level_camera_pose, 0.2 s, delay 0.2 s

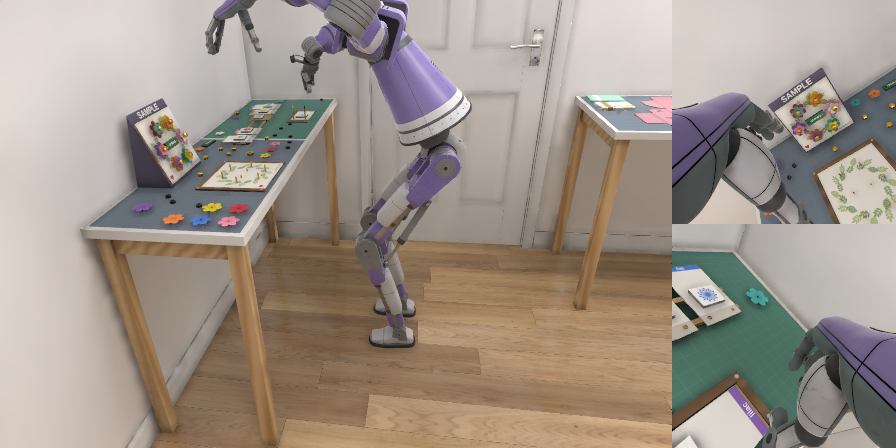R -147 462 2046, -2 100 0, -21 -1 98, 29, tips 16 16 107, 16 77 108, 6 44 74, -10 40 66. L -268 167 1286, 0 100 0, 99 0 -16, 96, tips 15 12 123, 21 -106 124, 4 -106 125, -13 -107 122. Base. Camera 1346, -2 48 88, 100 5 0
R463615762498600500479499598029t500500500i500500500m500500500r500500500 L433542571500600500599500484096t500500500i500500500m500500500r500500500 B500500500

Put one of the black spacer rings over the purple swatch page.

R468618782499600500450500587029t499500500i499501500r500500499
